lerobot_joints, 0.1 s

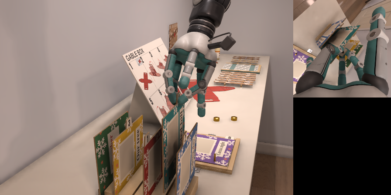R joints -3 45 104 67 37 -46, 631 170 1031, 19 57 -80, 98 -18 10, 0, tips 0 -5 145, 100 -33 140, 6 7 147, -5 7 148, -100 -33 140. Torso joints 866. Camera 519 776 1244, 28 -90 -32, -96 -29 -2
{"j1.pos": -2.8, "j2.pos": 44.6, "j3.pos": 103.5, "j4.pos": 67.1, "j5.pos": 37.5, "j6.pos": -45.9, "grip.pos": 0, "thumb_x.pos": 0.0, "thumb_y.pos": -5.1, "thumb_z.pos": 144.8, "index_x.pos": 100.0, "index_y.pos": -32.6, "index_z.pos": 139.9, "middle_x.pos": 5.7, "middle_y.pos": 7.1, "middle_z.pos": 146.9, "ring_x.pos": -5.2, "ring_y.pos": 6.9, "ring_z.pos": 147.7, "little_x.pos": -99.6, "little_y.pos": -32.6, "little_z.pos": 140.2, "t1.pos": 865.9}

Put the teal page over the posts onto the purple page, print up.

{"j1.pos": 3.5, "j2.pos": 42.4, "j3.pos": 105.4, "j4.pos": 67.6, "j5.pos": 43.6, "j6.pos": -45.3, "grip.pos": 17, "thumb_x.pos": 0.0, "thumb_y.pos": 21.0, "thumb_z.pos": 123.0, "index_x.pos": 100.5, "index_y.pos": -32.7, "index_z.pos": 139.8, "middle_x.pos": -11.5, "middle_y.pos": -16.3, "middle_z.pos": 123.9, "ring_x.pos": 13.2, "ring_y.pos": -17.7, "ring_z.pos": 123.0, "little_x.pos": -100.1, "little_y.pos": -32.7, "little_z.pos": 140.0, "t1.pos": 865.7}
